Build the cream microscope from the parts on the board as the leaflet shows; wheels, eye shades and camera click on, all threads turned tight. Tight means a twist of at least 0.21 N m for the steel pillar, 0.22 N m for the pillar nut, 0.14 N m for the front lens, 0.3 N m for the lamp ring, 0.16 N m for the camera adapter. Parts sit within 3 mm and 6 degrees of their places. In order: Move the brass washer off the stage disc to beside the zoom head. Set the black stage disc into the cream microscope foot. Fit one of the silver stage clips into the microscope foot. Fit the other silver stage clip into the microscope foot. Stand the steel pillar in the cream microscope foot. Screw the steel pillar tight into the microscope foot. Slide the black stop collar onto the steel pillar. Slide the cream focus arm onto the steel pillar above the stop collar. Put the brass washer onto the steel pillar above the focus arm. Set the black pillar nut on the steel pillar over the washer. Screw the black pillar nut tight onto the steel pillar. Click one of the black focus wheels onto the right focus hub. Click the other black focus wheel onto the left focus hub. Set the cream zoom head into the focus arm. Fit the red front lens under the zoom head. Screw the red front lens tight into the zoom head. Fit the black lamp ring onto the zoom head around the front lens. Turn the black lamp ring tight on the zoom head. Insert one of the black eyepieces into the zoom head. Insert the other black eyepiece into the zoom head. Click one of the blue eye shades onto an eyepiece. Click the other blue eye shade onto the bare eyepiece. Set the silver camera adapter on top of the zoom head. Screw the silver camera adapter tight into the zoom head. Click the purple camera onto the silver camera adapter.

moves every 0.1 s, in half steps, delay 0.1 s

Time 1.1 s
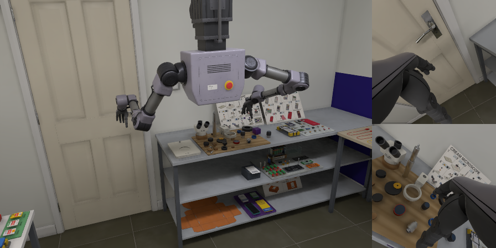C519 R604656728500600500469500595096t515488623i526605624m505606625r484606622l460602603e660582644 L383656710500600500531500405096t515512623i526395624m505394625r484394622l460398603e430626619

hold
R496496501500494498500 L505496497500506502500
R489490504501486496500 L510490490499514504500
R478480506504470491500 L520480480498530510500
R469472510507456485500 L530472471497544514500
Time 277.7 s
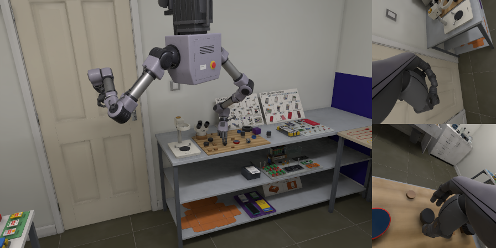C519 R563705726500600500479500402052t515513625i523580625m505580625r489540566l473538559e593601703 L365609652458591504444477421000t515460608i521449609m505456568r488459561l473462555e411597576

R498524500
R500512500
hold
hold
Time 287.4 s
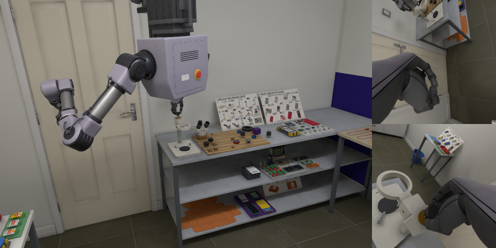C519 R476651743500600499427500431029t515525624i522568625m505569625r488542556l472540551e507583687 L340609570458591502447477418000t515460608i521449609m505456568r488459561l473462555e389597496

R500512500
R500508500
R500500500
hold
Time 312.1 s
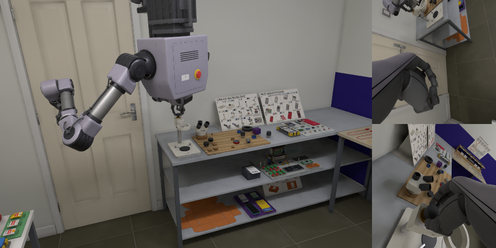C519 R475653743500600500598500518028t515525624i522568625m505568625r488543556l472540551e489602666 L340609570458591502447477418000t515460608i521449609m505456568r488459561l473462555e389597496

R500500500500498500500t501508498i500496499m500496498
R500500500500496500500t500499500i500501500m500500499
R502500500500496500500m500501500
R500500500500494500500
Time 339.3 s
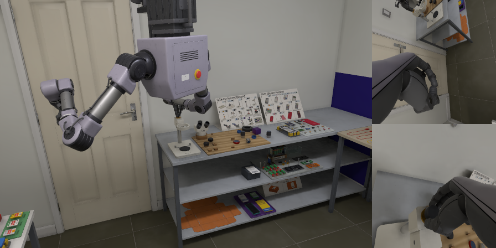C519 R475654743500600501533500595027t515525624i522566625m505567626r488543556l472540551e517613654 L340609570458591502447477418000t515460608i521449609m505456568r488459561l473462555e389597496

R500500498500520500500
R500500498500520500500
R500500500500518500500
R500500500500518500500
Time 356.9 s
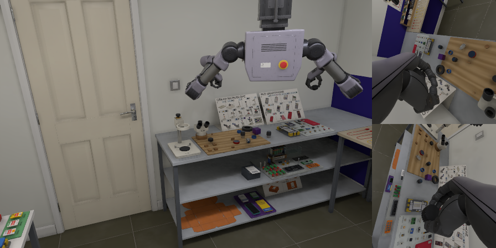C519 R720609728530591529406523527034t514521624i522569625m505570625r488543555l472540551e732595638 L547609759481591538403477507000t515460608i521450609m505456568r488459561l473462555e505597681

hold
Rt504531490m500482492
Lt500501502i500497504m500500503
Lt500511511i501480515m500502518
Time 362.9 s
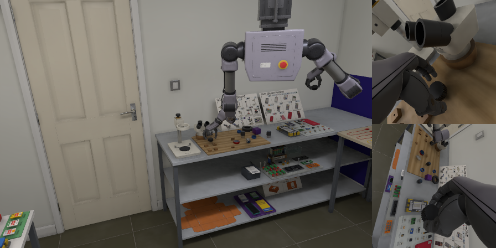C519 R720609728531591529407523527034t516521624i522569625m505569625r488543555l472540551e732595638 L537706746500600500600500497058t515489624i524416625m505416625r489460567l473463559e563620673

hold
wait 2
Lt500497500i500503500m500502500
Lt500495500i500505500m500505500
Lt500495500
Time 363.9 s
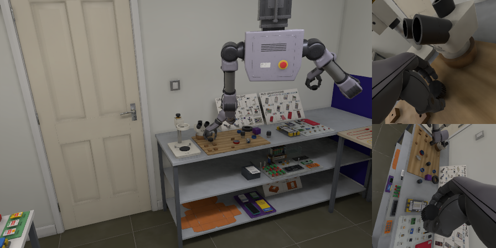C519 R720609728531591529407523527033t516521624i522569625m505569625r488543555l472540551e732595638 L537706746500600500600500497042t515482624i523425625m505425625r489460567l473463559e563620673

Lt500496500i500505500m500505500
Lt500496500i500505500m500505500
Lt500501500i500505500m500499500
Li500502500m500499500
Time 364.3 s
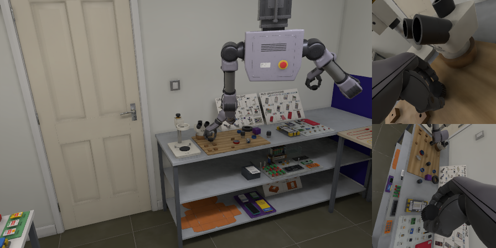C519 R720609728531591529407523527033t515521624i522569625m505569625r488543555l472540551e732595638 L537706746500600500600500497037t515481625i523430626m505428626r489460567l473463559e563620673

Lt501487498i500505499m500506498r500500499
Lt502470492i499512497m500514496r500500497l500500498
Lt503467490i499514496m500515495
Li499516496m500516495r500500497l500500497
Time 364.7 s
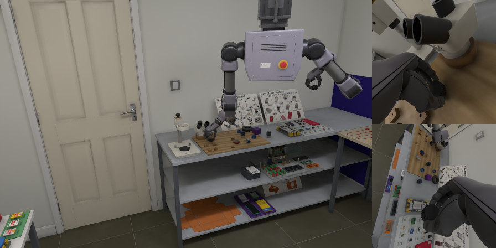C519 R720609728531591529407523527033t515521624i522569625m505569625r488543555l472540551e732595638 L537706746500600500600500497033t515478624i522431625m505428625r489460564l473463558e563620673

L500500500t503469490i499517495m500517494r500500497
Lt503468490m500518494r500500497l500500498
Rt501531490 Lt503467489r500500497l500500498
Lt504466488r500500497l500500498
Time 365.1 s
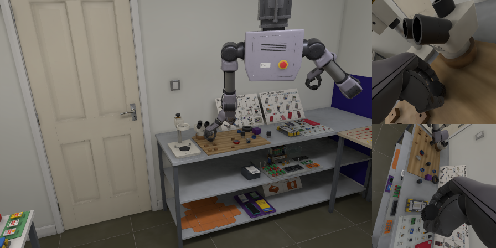C519 R720609728531591529407523527033t515521624i522569625m505569625r488543555l472540551e732595638 L537706746500600500600500497033t515478624i522431625m505429625r489460561l473463555e563620673

L500496500t504465487i499518494m500518493l500499498
L500482500t504464487m500519493r500499497l500499498
L500460498i498519494l500499498
L500432492502502500500t505463486m500520492l500499498
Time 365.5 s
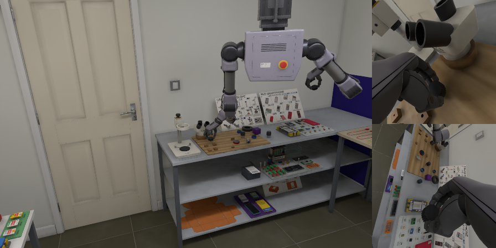C519 R720609728531591529407523527034t514521624i522569625m505570625r488543555l472540551e732595638 L537702746500600500600500497033t515478624i522431625m505429625r488459557l473462553e563620670

L497410485t505460483i498521493m500521491r500499499
L495394476504504501500t505458482m500522491l500499499
L493386474506504501500r500499499l500499499
L494380468506504501500i498522493r500499499
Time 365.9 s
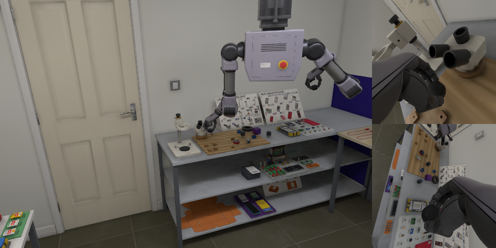C519 R720609728530591529407523527034t514521624i522569625m505570625r488543555l472540551e732595638 L536679741499600504600501494032t515477624i522431625m505429625r488458556l472460551e560622656

L494380470504506503500
L496382471504506503500
L495392473504504501500
L496422479502502500500
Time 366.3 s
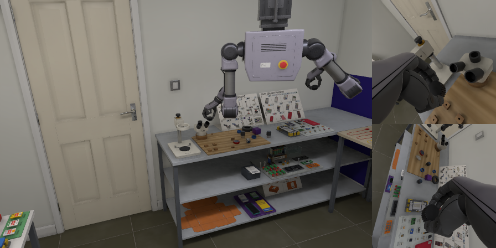C519 R721609728531591529407523527034t514521624i522569625m505570625r488543555l472540551e732595638 L535654735499600508600502490032t515477624i522431625m505429625r488457556l472460551e560622648

L496450489502502502500
L499476496
Rt504531490
hold
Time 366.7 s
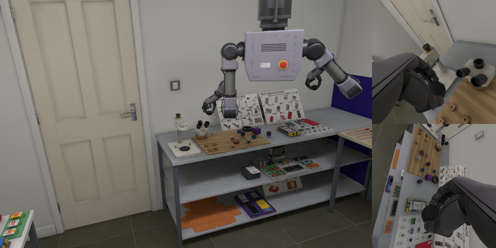C519 R720609728531591529407523527034t514521624i522569625m505570625r488543555l472540551e732595638 L534647733498600509599503489032t515477624i522431625m505429625r488457556l472460551e560622648

hold
B500502501
B500507507
B501517517
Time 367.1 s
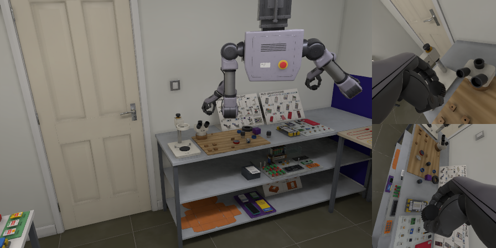C519 R719609729530591530406523527034t515521624i522569625m505569625r488543555l472540551e731595640 L533647733498600508599503490032t515477624i522431625m505429625r488457556l472460551e559622648

B501528528
B501539538
Lt506459482i498522492 B500547546
B500555554
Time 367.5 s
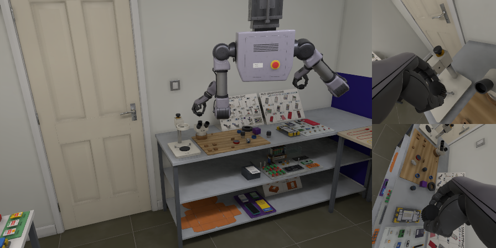C519 R692609743527591533404523516034t515521624i522569625m505569625r488543555l472540551e713595655 L507648727497600508600503501032t515477624i522431625m505429625r488457556l472460551e541622644

B500559559
B500563563
B499566567
B499567567
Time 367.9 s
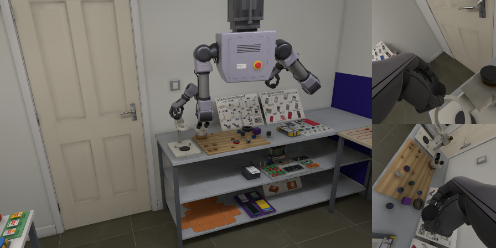C519 R642609760520591537403523498034t515521624i522569625m505569625r488543555l472540551e679595678 L463647709495600508598503520032t515477624i522431625m505429625r488457556l472460551e513622634

Rt503532490 B499565564
Rt503535488i499484496m500480492 B500562562
Rt503536487i499484495m500480491 B500555555
Rt504537487i499483495m500479491 B500549549
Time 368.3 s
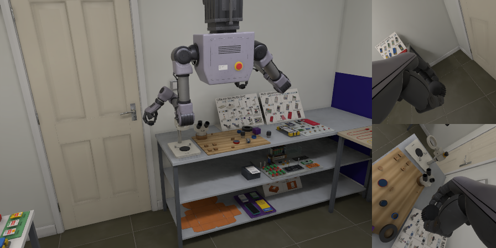C519 R590609767513591540405523480033t515521624i522569625m505569625r488543555l472540551e642595694 L424647683494600507592503538032t515477624i522431625m505429625r488457556l472460551e487622620

B500542542
Rt504536487i499484495m500480491 B501533534
Rt503531490i499487496m500482493 B501523523
B500512512
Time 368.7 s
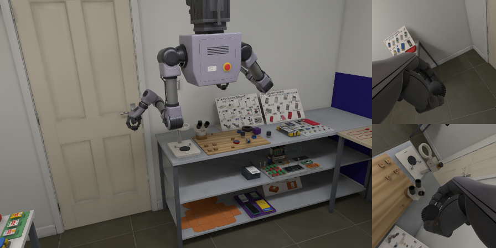C519 R561609766509591541407523470033t515521624i522569625m505569625r488543555l472540551e621595699 L404647665493600506588503548032t515477624i522431625m505429625r488457556l472460551e474622609

hold
hold
hold
hold
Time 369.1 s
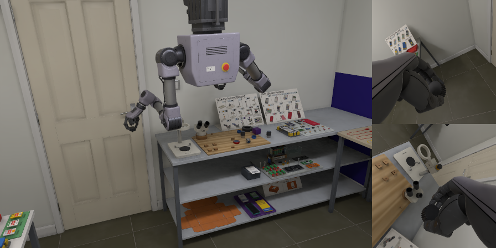C519 R560609766508591542408523469034t515521624i522569625m505569625r488543555l472540551e620595699 L404647664493600506588503548032t515477624i522431625m505429625r488457556l472460551e474622608

hold
hold
R493508496493506505500 L510504510507506495500
R481518494484512511500 L520508522516516489500
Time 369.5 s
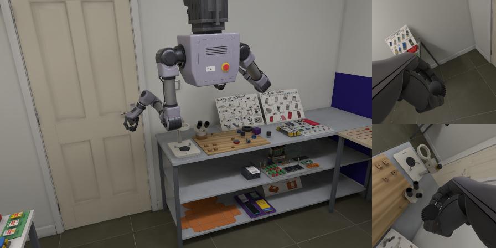C519 R559610766508591540407521470034t515521624i522569625m505569625r488543555l472540551e620595699 L405648665495600508588501547032t515477624i522431625m505429625r488457556l472460551e474622608

R467532489469520520500 L535514538528526481500
R456542485458526526500 L547520552540534475500
R452546484455530530500t503533489i499486496m500481492 L551524559544538474500
R450550484453532531500t504535488i499485496m500480492 L553524562546540473500
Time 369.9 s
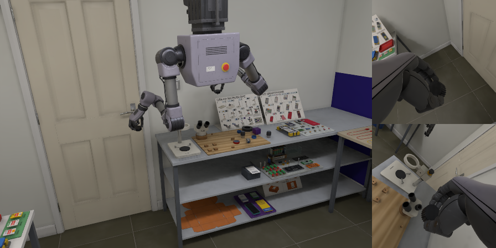C519 R550618762496599512401497485033t515521624i522569625m505569625r488543555l472540551e614600698 L414652677515594532595477522032t515477624i522431625m505429625r488457556l472460551e478622602

R453552482453532529500t504539485i499483494m500478490 L554524564547540471500
R453554482453532529500t505543483i499480494m500477489 L554524564547542471500
R453554482455532532500 L552526564547542471500
R453554482455532532500i499481494 L552528566547540471500
